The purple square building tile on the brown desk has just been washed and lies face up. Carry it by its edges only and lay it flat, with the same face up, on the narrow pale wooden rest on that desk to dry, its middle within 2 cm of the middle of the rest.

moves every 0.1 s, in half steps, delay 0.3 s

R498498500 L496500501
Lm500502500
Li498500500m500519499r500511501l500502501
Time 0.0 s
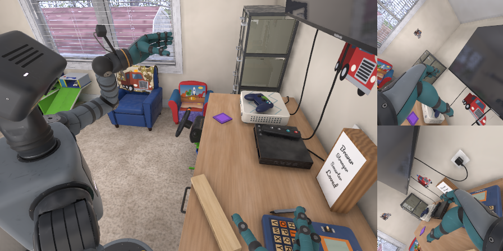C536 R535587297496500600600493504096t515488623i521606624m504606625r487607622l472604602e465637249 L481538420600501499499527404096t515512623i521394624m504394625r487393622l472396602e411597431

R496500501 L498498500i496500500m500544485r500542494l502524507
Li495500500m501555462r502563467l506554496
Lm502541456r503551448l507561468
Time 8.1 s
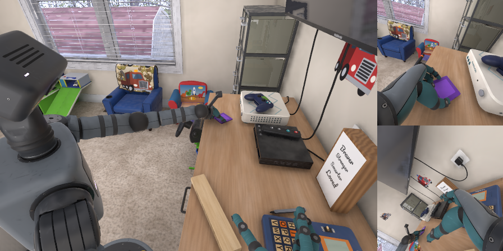C536 R535587297496500600600493504096t515488623i521606624m504606625r487607622l472604602e464637249 L538634456569569523531501405037t516489625i515417626m506456568r490460561l479460555e447604401

L494500499
Lm500500497l500499498
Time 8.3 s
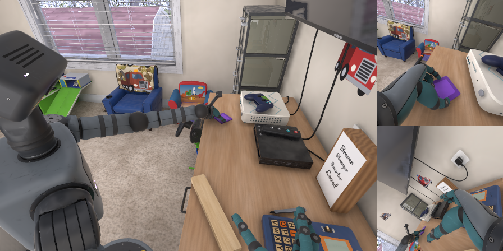C536 R535587297496500600600493504096t515488623i521606624m504606625r487607622l472604602e464637249 L538634456569569523531501405037t516489625i515417626m506456566r491460559l479460553e447604401

Lm500499498r499499499
hold
hold
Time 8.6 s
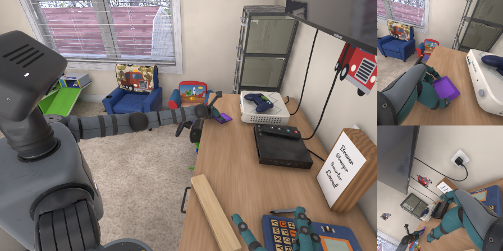C536 R535587297496500600600493504096t515488623i521606624m504606625r487607622l472604602e464637249 L538634455569569523531501405037t516489625i515417626m506456565r491459557l479459552e447604402

L494494499r500499499
L494486499
L495478497
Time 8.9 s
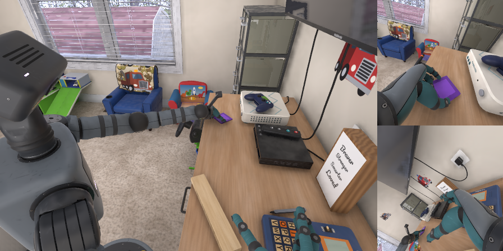C536 R535587297496500600600493504096t515488623i521606624m504606625r487607622l472604602e464637249 L538634455569569523531501405038t516489625i515417626m506455563r490458557l478459551e447604402

L493472494
L494474492
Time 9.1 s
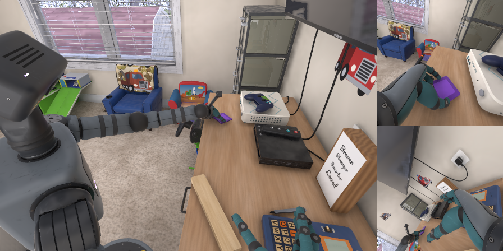C536 R535587297496500600600493504096t515488623i521606624m504606625r487607622l472604602e464637249 L537633455569569523530501405038t515489625i515417626m506455563r490458556l478459551e447604402

L494480490
hold
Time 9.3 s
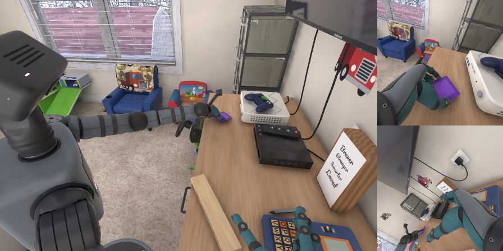C536 R535587297496500600600493504096t515488623i521606624m504606625r487607622l472604602e464637249 L537631455569569523531501405038t515489625i515417626m506455563r490458556l478459551e446604403

hold
hold
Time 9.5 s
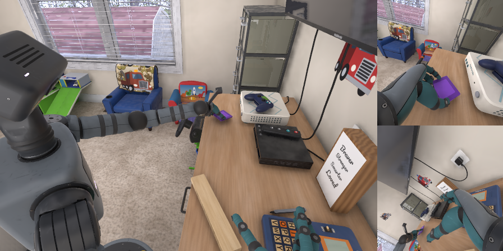C536 R535587297496500600600493504096t515488623i521606624m504606625r487607622l472604602e464637249 L537628454569569523531501405038t515489625i515417626m506455563r490458556l478459551e446604404

L496498499
hold
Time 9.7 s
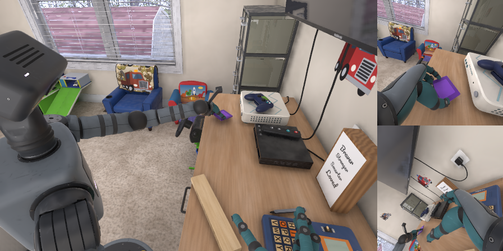C536 R535587297496500600600493504096t515488623i521606624m504606625r487607622l472604602e464637249 L537628454569569523530501405038t515489625i515417626m506455563r490458556l478459551e446604404

hold
L493492488500502500500
L490486473500504500500
L486482454500510500500
L484482439500518500500
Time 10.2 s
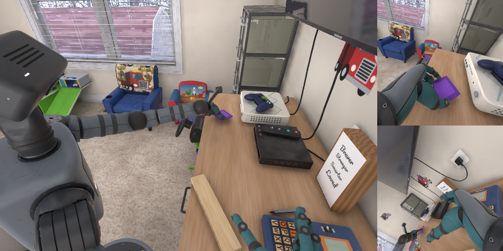C536 R535587297496500600600493504096t515488623i521606624m504606625r487607622l472604602e464637249 L537628453569569523530501405038t515489625i515417626m506455563r490458556l478459551e445605404

L478484425500524500500
L477486414498530500500e466530521
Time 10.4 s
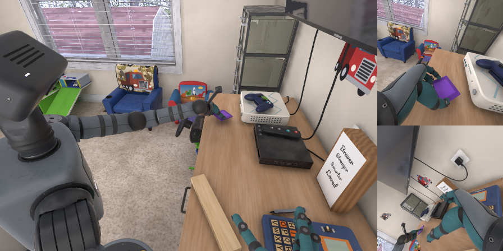C536 R535587297496500600600493504096t515488623i521606624m504606625r487607622l472604602e464637249 L536626449569569521528501404038t515489625i515417626m506455563r490458556l478459551e443608406

L480488411498534500500
L480492411500536500500t501486498i501514498r500499500
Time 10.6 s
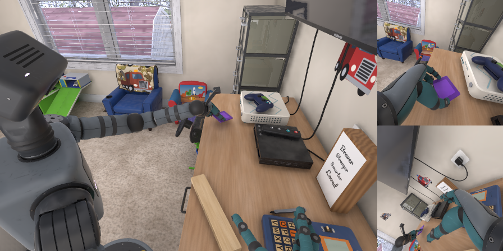C536 R535587297496500600600493504096t515488623i521606624m504606625r487607622l472604602e464637249 L534624442571569516521502402038t515489625i515417626m506455563r490458556l478459551e439612408

L481494415500538500500t499503500i499497500m500501508r500502507l501502506
L485496433500532502500i499494501
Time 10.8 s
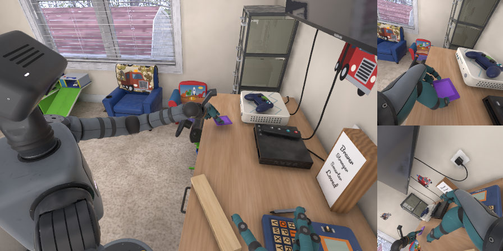C536 R535587297496500600600493504096t515488623i521606624m504606625r487607622l472604602e464637249 L532623432572569508509501400025t516481624i516426625m506455563r490458556l478459551e436615410

L491498467t499508501
L496500493498504500500m500500505r500500502
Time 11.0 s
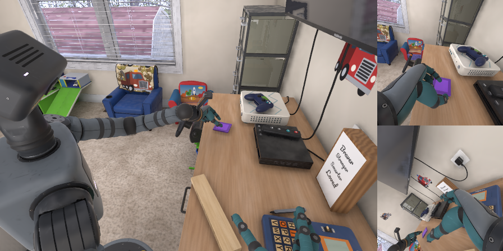C536 R535587297496500600600493504096t515488623i521606624m504606625r487607622l472604602e464637249 L530622421573569498496502400015t516475623i516433624m506455563r490457556l478459551e433618411

L498500500m500500504r500500502l500500502
Lr500500502
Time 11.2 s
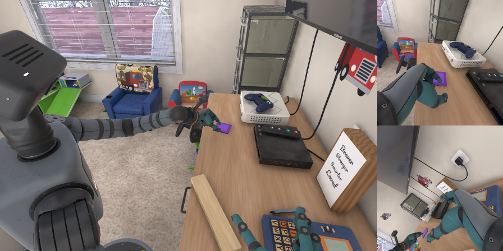C536 R535587297496500600600493504096t515488623i521606624m504606625r487607622l472604602e464637249 L529622415572569491486502401025t515481624i515425625m506456570r490460562l479461556e432618412

L499498506500502500500t500503500i500497500r500500502l500500502
L506496526500508500500t500509500i500491500r500500502
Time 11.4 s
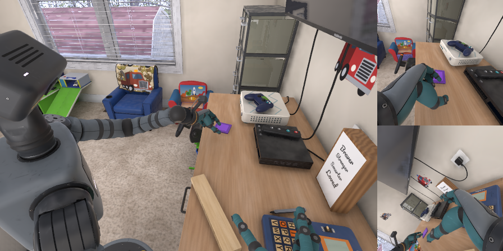C536 R535587297496500600600493504096t515488623i521606624m504606625r487607622l472604602e464637249 L529622415572569490485501401027t515482624i515424626m506457572r490460563l479461557e432619412

L515496551500516500500t500514500i500486500
L521504569500526502500t500517500i500484500
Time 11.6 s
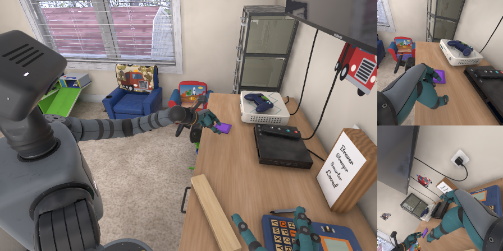C536 R535587297496500600600493504096t515488623i521606624m504606625r487607622l472604602e464637249 L529622415572569490485501401027t515483624i515424626m506456574r490460565l479461558e432618412

L524512575500532500500i500488500
L521522569500528500500
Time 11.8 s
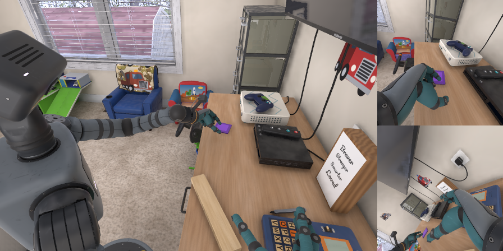C536 R535587297496500600600493504096t515488623i521606624m504606625r487607622l472604602e464637249 L530621418571569487481501402036t515488624i515418626m506456574r490460566l479461559e431617414

L514528553500520498500
L507528532500512498500
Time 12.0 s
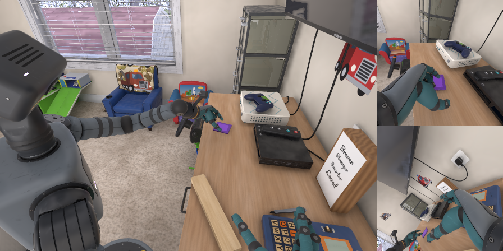C536 R535587297496500600600493504096t515488623i521606624m504606625r487607622l472604602e464637249 L533622426568570479470500405052t515499624i515407626m506456574r490460566l479461559e429615416

L502522517
L499510506
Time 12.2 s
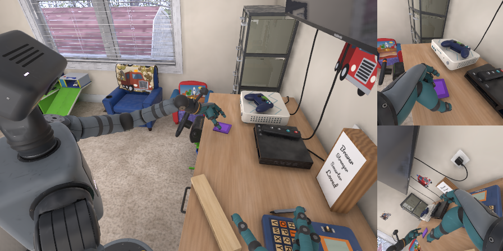C536 R535587297496500600600493504096t515488623i521606624m504606625r487607622l472604602e464637249 L536625433566570472461500408057t515502624i515403626m506456574r490460566l479461559e429613417

hold
hold
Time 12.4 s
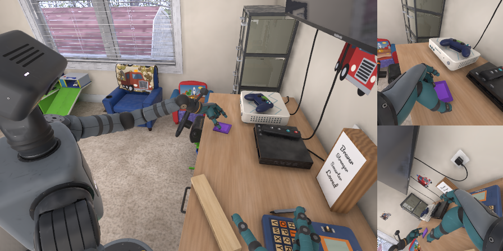C536 R535587297496500600600493504096t515488623i521606624m504606625r487607622l472604602e464637249 L536628436565569470457500409058t515503624i515403626m506456574r490460566l479461559e429613417

hold
hold
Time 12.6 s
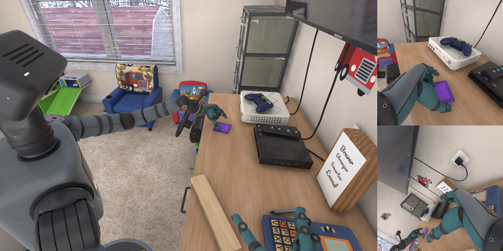C536 R535587297496500600600493504096t515488623i521606624m504606625r487607622l472604602e464637249 L536629436565569470457500409058t515503624i515403626m506456574r490460566l479461559e429614417

hold
L500500500
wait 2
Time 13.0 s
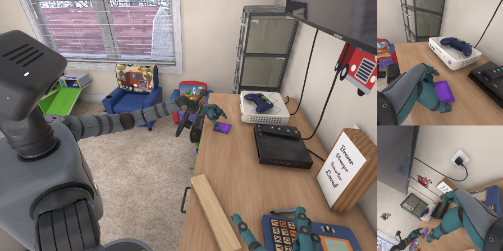C536 R535587297496500600600493504096t515488623i521606624m504606625r487607622l472604602e464637249 L536629436565569470458501409058t515503624i515403626m506456574r490460566l479461559e429614417

hold
hold
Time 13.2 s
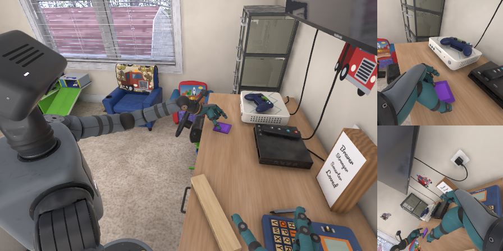C536 R535587297496500600600493504096t515488623i521606624m504606625r487607622l472604602e464637249 L537629436565569470458501409058t515503624i515403626m506456574r490460566l479461559e430614416

L498504501
L498508501
L498512500502498500500
L498512500
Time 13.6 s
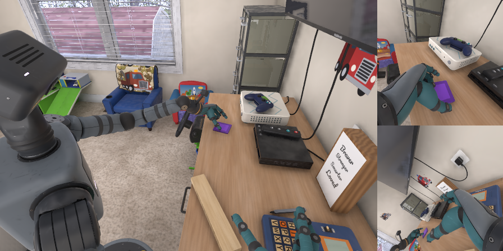C536 R535587297496500600600493504096t515488623i521606624m504606625r487607622l472604602e464637249 L537629436566569470458501409058t515503624i515403626m506456574r490460566l479461559e430614416

L498510500
L498510500
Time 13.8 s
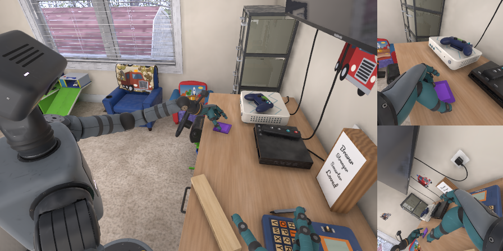C536 R535587297496500600600493504096t515488623i521606624m504606625r487607622l472604602e464637249 L537631436566569470458501409058t515503624i515403626m506456574r490460566l479461559e430614416

L496510499
L496510499
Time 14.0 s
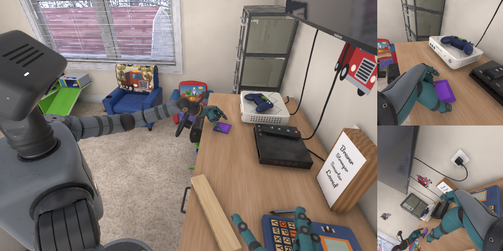C536 R535587297496500600600493504096t515488623i521606624m504606625r487607622l472604602e464637249 L537632436566570471459501409058t515503624i515403626m506456574r490460566l479461559e430615416

L498508501
L498510500
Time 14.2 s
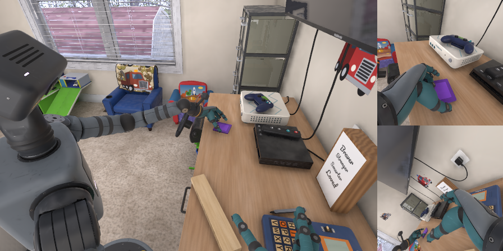C536 R535587297496500600600493504096t515488623i521606624m504606625r487607622l472604602e464637249 L537633436566570471459501409058t515503624i515403626m506456574r490460566l479461559e430615415

L496510499
L496510499
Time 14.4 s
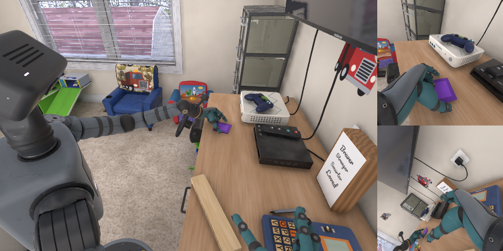C536 R535587297496500600600493504096t515488623i521606624m504606625r487607622l472604602e464637249 L537634436566570471459501409058t515503624i515403626m506456574r490460566l479461559e430616415

L498514500
L498498500
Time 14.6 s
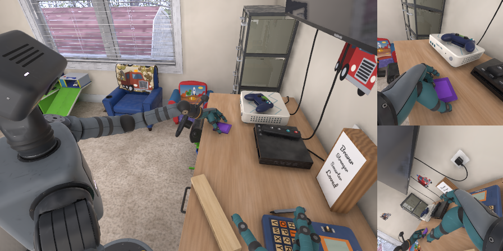C536 R535587297496500600600493504096t515488623i521606624m504606625r487607622l472604602e464637249 L537635436566570471459501409058t516503624i515403626m506456574r490460566l479461559e429616415

Lt496499500
Lt496500500
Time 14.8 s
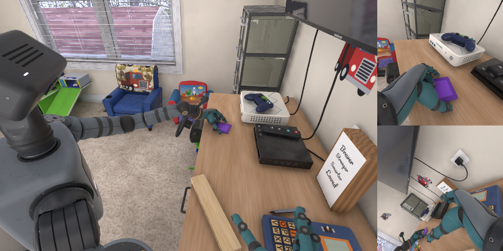C536 R535587297496500600600493504096t515488623i521606624m504606625r487607622l472604602e464637249 L537636436566569471459501409058t518503624i515403626m506456574r490460566l479461559e429616415

hold
Lt497500500
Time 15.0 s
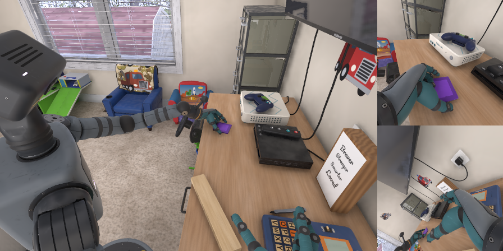C536 R535587297496500600600493504096t515488623i521606624m504606625r487607622l472604602e464637249 L537636436565570471458501409058t517503624i515403626m506456574r490460566l479461559e430616415

hold
hold
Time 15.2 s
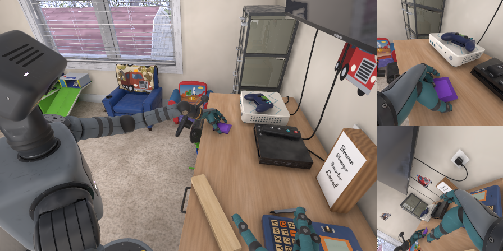C536 R535587297496500600600493504096t515488623i521606624m504606625r487607622l472604602e464637249 L537635436566570471459501409058t516503624i515403626m506456574r490460566l479461559e430616415

L498496500
L498492500t498497500i500502500
L496492499t500491500i500508500
Lt501488500i500511500
Lt501489500i500510500
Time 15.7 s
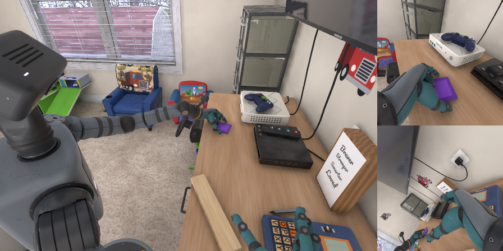C536 R535587297496500600600493504096t515488623i521606624m504606625r487607622l472604602e464637249 L537635436565570471459501409058t514503624i515403626m506456574r490460566l479461559e430616415

L498498501t501489500i500510500
Lt500491500i500510500
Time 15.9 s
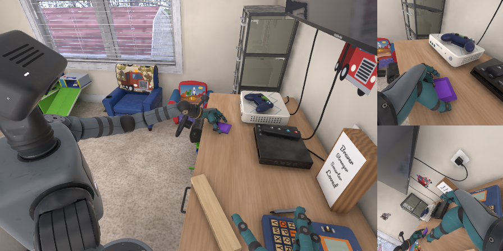C536 R535587297496500600600493504096t515488623i521606624m504606625r487607622l472604602e464637249 L537634436565570471459501409049t514497624i515409626m506456574r490460566l479461559e430616415

Lt500497500i500503500m500500499r500500499
Lt500493499i501507499m500500497r500500497l500500498
